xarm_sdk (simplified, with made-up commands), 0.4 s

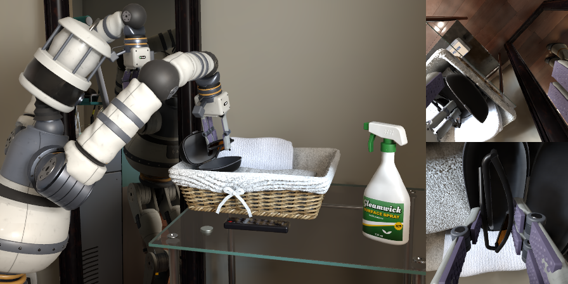R 511 -63 1005, 23 12 -97, -48 88 0, 35. L 335 77 1128, 0 0 -100, 0 100 0, 120. Camera -214 -1315 1313, 48 85 -21, 87 -50 -3
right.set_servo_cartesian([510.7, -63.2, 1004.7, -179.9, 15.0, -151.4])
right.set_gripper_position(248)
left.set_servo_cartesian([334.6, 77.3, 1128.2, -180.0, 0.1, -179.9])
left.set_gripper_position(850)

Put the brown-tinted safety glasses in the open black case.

right.set_servo_cartesian([514.1, -64.4, 958.3, -179.9, 15.1, -151.4])
right.set_gripper_position(224)
left.set_servo_cartesian([335.2, 77.0, 1128.0, -180.0, 0.1, -179.9])
